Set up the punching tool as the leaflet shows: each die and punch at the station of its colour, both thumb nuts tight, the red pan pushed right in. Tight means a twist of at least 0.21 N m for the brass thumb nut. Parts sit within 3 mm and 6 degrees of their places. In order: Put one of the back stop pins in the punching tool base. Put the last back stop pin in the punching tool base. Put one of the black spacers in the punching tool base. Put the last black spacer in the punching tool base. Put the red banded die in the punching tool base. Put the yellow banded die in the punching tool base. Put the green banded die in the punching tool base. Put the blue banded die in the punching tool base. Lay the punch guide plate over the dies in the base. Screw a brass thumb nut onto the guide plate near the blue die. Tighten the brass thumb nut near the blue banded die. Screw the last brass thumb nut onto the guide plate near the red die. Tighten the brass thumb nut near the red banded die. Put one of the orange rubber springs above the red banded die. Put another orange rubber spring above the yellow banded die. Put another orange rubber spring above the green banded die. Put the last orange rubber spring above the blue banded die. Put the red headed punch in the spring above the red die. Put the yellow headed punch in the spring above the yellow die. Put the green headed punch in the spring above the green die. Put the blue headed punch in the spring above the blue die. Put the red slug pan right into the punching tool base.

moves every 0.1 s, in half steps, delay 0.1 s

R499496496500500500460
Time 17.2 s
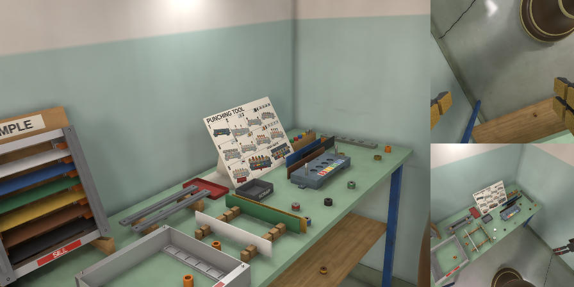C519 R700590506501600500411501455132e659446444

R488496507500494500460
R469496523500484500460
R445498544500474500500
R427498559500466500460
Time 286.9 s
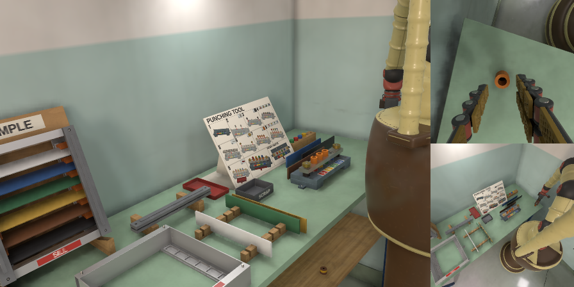C519 R682649667500600500461499408041e668493609

R499536498
R499524496
R499514496
hold
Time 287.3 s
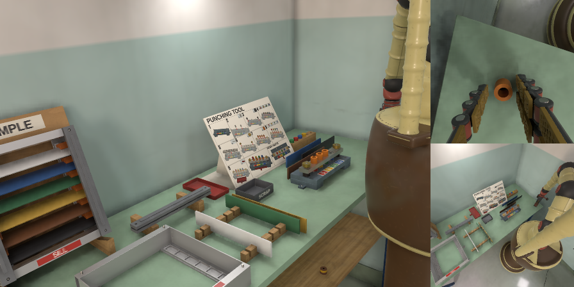C519 R682658666500600499461499408041e669500611

R499498496
hold
hold
R499496498502500499481
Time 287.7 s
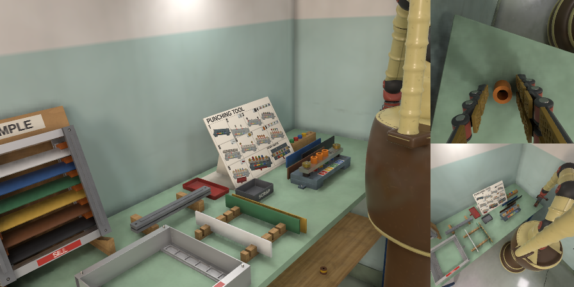C519 R682659666500600500461500408041e669501611

hold
R499496498500500500500
hold
hold
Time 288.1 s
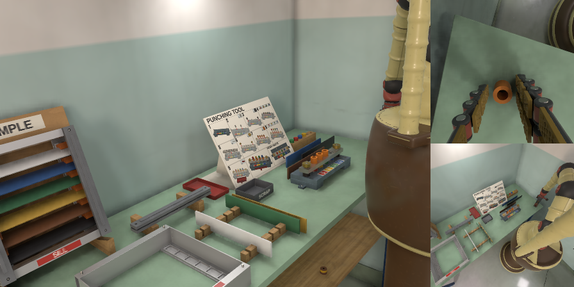C519 R682659666500600500461500408037e669501611

hold
hold
hold
hold
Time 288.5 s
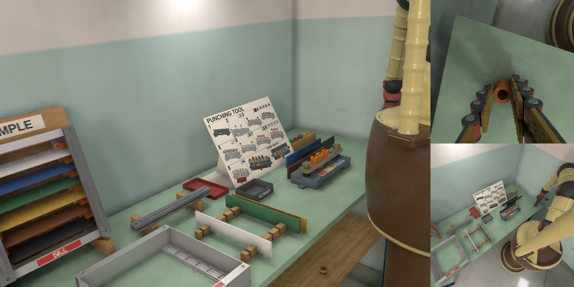C519 R682659666500600500461500408024e669501611

hold
R499472496
R499444496
R498416501
R495402495500498500500
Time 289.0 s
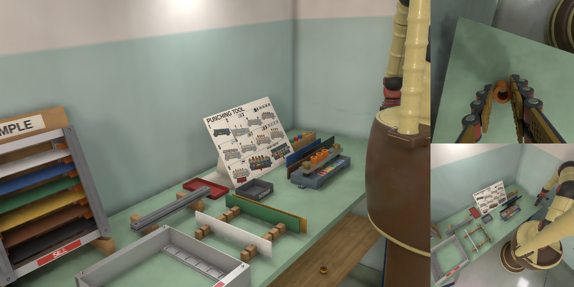C519 R682654666500600500461500408024e669496610

R481396491500492500500
R463404479498484501500
R435436466498470501500
R412468457498460501500
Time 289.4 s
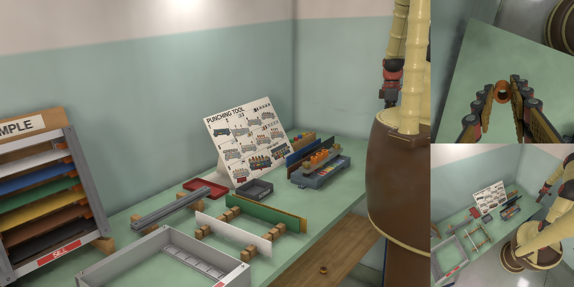C519 R678634664500600501467501406024e665480602

R402490450498456501500
R400494452500454500500
R401496448500454500500
R401496448499454502500
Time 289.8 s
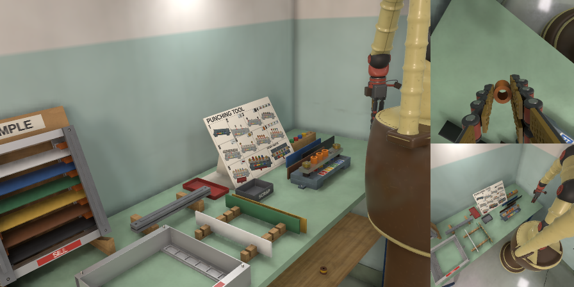C519 R658630655501600501498501400024e653472597

R402496450499454502500
R402498450499454502500
R402498450501454502500
R402496450501454502500
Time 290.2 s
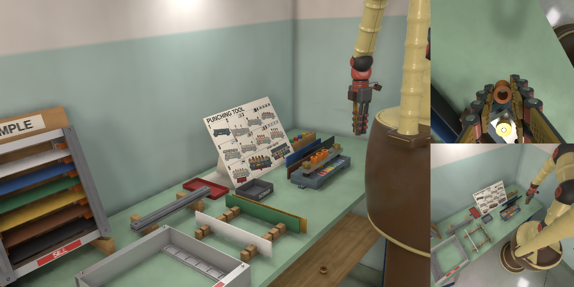C519 R637630645501600500532500405024e641469593

R400496450499454502500
R402498452498454501500
R414506457499460502500
R430514463499468502500
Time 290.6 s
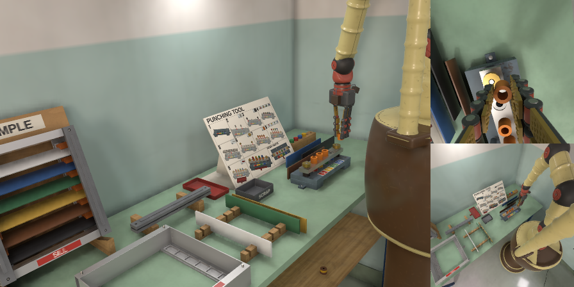C519 R615630635501600500562500421024e627467588

R461526477501480502500
R488532493
R502528499
R504516501
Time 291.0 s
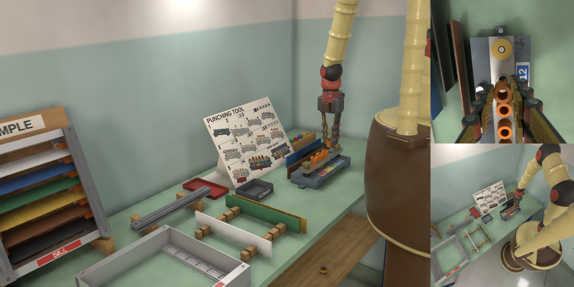C519 R605635630501600500574500432024e620470588

R504508499
R501504498
R501502498
R501502498
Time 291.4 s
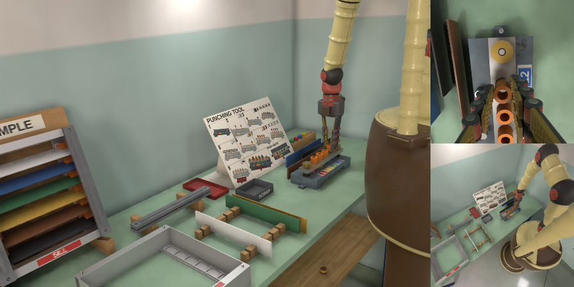C519 R605638630500600500573500432024e620473590

hold
hold
hold
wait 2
R504498501
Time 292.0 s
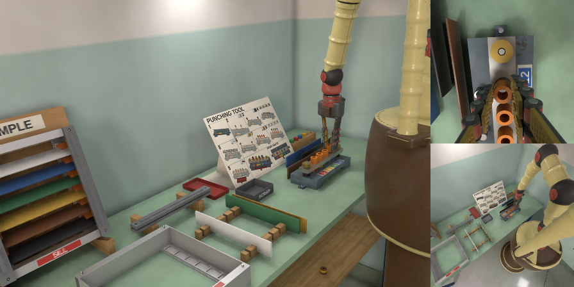C519 R605639630500600500573500432024e620473590

hold
hold
hold
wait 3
R503502497
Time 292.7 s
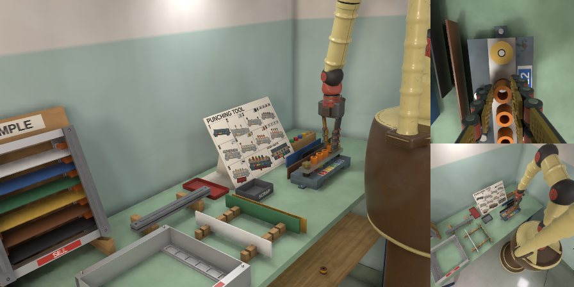C519 R606639630500600500573500432024e620473590

R503506497
R503508497
R501508498
hold
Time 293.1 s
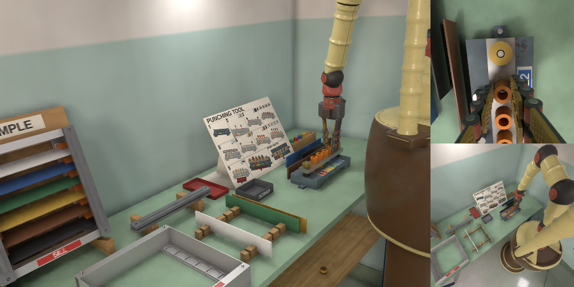C519 R606641630500600500573500432024e620475591

hold
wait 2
R502498499500500500517
hold
hold
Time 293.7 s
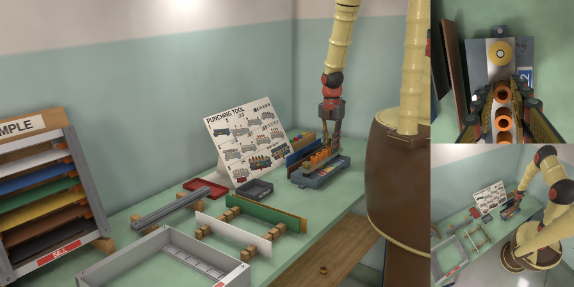C519 R606641630500600500573500432024e620475591

hold
hold
R501496498
hold
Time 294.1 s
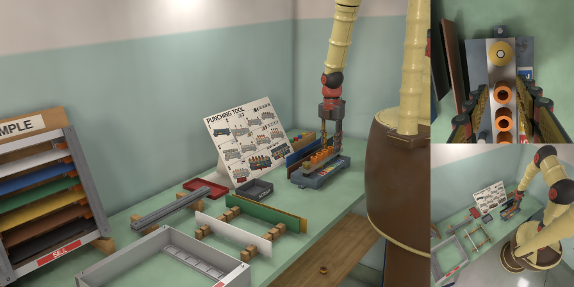C519 R606641630500600500573500432041e620475592

hold
hold
R502472499500500500496
R499450504
R488446534
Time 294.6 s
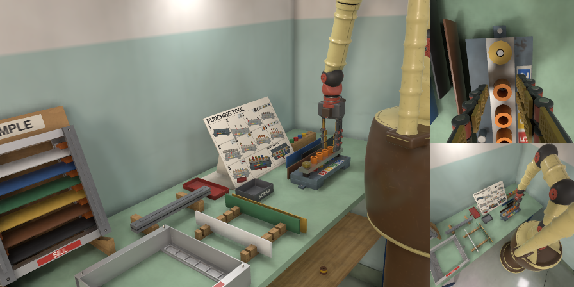C519 R606638630500600500573500432041e620474591

R478460564
R469478593498500501500
R464492605
R464498607
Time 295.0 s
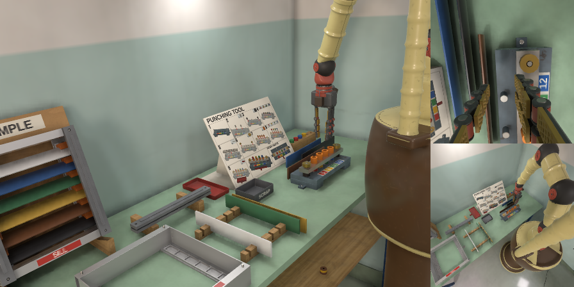C519 R601631645500600500573500432037e620472592

R463496603
R465496601
R465496601
R465496602
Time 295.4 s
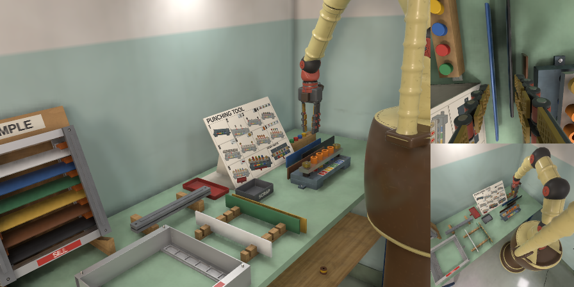C519 R593631668500600499573499432037e617482601

R463498603
R466504596502502501500
R470512582
R484524548
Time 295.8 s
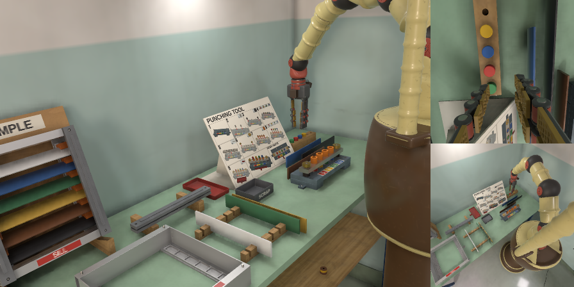C519 R585632690500600499573499431037e613496610

R496532516
R501526498
R503512495
hold
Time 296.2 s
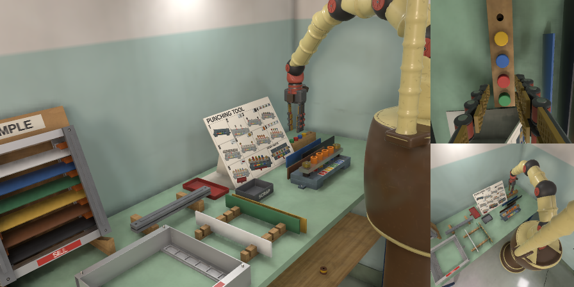C519 R583639694500600499573500431037e612505614

R501500498
hold
hold
R503512497
